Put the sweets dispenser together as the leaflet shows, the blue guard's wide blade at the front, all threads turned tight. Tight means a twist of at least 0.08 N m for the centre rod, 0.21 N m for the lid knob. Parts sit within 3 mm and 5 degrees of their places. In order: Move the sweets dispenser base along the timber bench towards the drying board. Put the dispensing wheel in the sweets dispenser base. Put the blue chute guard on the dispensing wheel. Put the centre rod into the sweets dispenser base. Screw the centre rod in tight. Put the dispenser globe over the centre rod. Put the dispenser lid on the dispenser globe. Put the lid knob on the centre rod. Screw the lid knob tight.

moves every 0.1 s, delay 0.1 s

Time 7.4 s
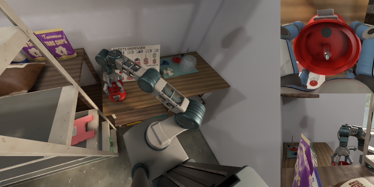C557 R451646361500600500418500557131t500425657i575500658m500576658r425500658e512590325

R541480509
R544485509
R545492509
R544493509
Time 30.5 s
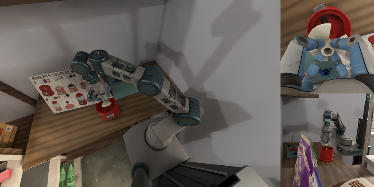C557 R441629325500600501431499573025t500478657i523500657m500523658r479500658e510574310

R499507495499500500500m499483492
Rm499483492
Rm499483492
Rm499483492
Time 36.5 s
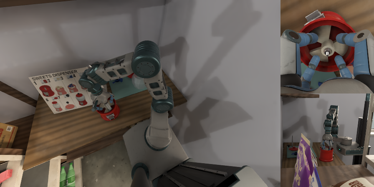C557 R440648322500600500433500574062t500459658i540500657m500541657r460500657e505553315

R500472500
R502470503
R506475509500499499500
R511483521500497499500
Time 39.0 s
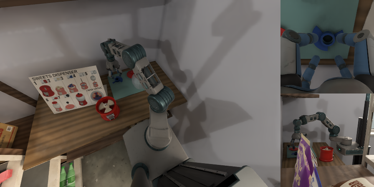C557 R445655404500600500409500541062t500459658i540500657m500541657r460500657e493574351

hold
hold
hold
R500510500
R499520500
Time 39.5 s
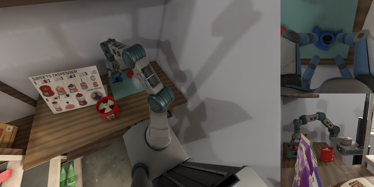C557 R445655404500600500409500541062t500459658i540500657m500541657r460500657e492574351

R499526501
R500526501
R501521500
R500514500
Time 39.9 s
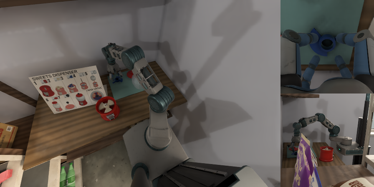C557 R445665404500600500409500541062t500459658i540500657m500541657r460500657e491577353

R500510499
R500508499
R500504500
hold
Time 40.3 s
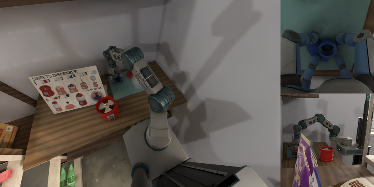C557 R445670404500600500409500541062t500459658i540500657m500541657r460500657e490579354

hold
R500500500t500505500i495500500m500495500r505500500
hold
Rt500505500m500495500r505500500
Rt500505500i495500500m500495500r505500500
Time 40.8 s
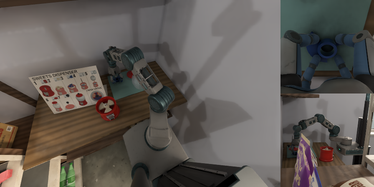C557 R445670404500600500409500541055t500463658i537500657m500537657r463500657e490579354

Rt500505500m500495500r505500500
Rt500505500i495500500m500495500r505500500
Rt500505500i495500500m500495500r505500500
Rt500501500m500499500r500500501
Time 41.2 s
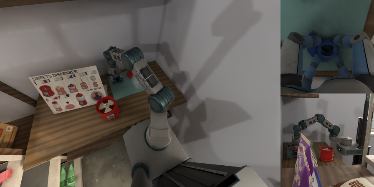C557 R445670404500600500409500541044t500469658i532500657m500532658r468500658e490579354

Rt500502499i498500499m500497499r503500499
Rt500506497i492500497m500490496r510500496
Rt500510496i487500495m500485494r516500494
Rt500510496i485500494m500483493r516500493
R500498500m500484494r515500494
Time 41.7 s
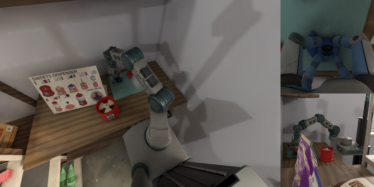C557 R445670404500600500409500541041t500471657i530500657m500531657r470500657e490579354

R500491500
R500482499499501500500
R504471491499505500500e511487491
R509464480500510500500
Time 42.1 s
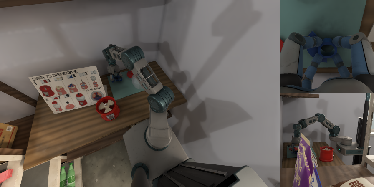C557 R445665403500600500409500542040t500471657i530500657m500530657r470500657e491577353

R513461466500520500500
R514463454500530500500
R512467446499539500500
R510471442499544500500
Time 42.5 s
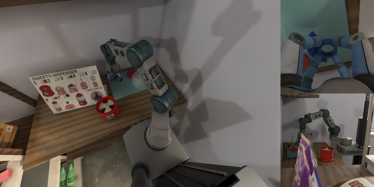C557 R450649387499600501429499570040t500471657i530500657m500530657r470500657e500565342

R506475441499546500500
R502478440499547500500
R498481439498548499500
R495483438498548499500
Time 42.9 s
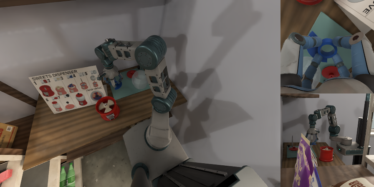C557 R451638362499600501489499599040t500471657i530500657m500530657r470500657e510553327

R489485438499545500500
R486488438499540500500
R482493442499533500500
R480498449499525500500
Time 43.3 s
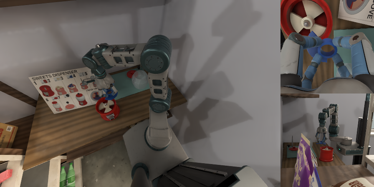C557 R446633336499600501550499586040t500471657i530500657m500530657r470500657e514549317

R484505464499514500500
R490510478
R495507490
R498502497
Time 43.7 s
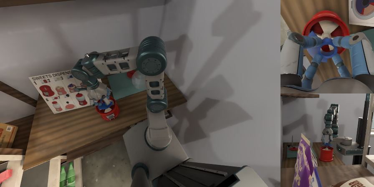C557 R440635322500600501565500576040t500471657i530500657m500530657r470500657e509549314

hold
hold
hold
R500505500
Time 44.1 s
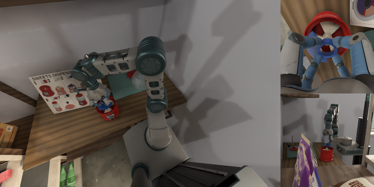C557 R439635322499600500565500576040t500471657i530500657m500530657r470500657e509549314

R501510500500499500500
R501511500
R501511500
R500511500
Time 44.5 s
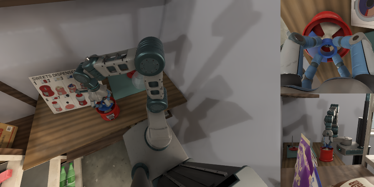C557 R440639322499600500564500577040t500471657i530500657m500530657r470500657e508549314

R500512500e497506502
R500512500e497504501
R501511500e496501500
R499510500e497503501
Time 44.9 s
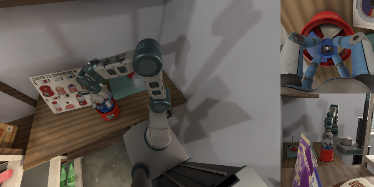C557 R439644322500600500564500577040t500471657i530500657m500530657r470500657e506551315

R500509500e497502500
R502506501e497502501
R499506500e498501500
hold
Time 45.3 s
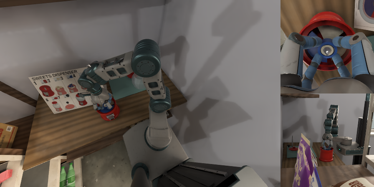C557 R440648322500600500564500577040t500471657i530500657m500530657r470500657e505551315

hold
hold
Rt500506498i489500496m500488496r512500496
Rt500502500i496500499m500496499r504500499
Rt500499500i501500500m500501500r499500500
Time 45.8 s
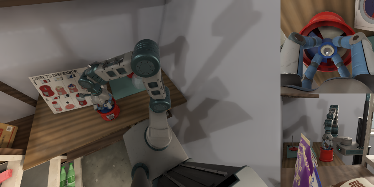C557 R440648322500600500564500577041t500471657i530500657m500531657r470500657e505551315

Rt500497500i503500500m500503500r497500500
Rt500495500i505500500m500505500r495500500
Rt500493500i506500500m500506500r494500500
Rt500495500m500504500
hold
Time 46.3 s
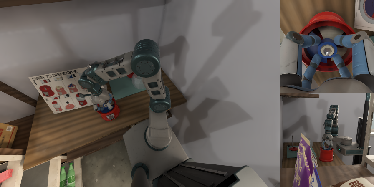C557 R440648322500600500564500577052t500465657i535500657m500536658r465500658e505551315

R500499500
R500494500
R500487500
R500476500
